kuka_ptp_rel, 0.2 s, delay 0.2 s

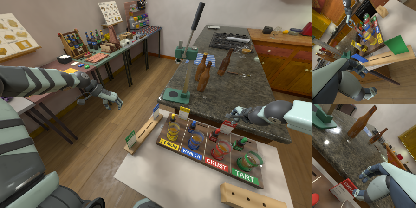R joints 138 38 27 107 38 13 -19, 571 -291 161, 9 0 -100, 97 -21 9, 26, tips 12 20 104, 20 59 105, 5 58 105, -8 34 55. L joints 148 38 -8 93 -17 -51 -85, 489 329 187, -1 0 -100, -35 94 0, 37, tips 13 -15 104, 20 -64 105, 5 -64 105, -9 -34 55. Torso joints 745. Base. Camera 134 18 640, 68 16 -71, 22 -98 0

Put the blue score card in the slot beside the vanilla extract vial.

R: PTP_REL {A1 -1.92, A2 -3.56, A3 2.61, A4 -0.12, A5 -4.22, A6 -1.16, A7 -3.95}
R: GRIP(26.6)
L: GRIP(37.1)
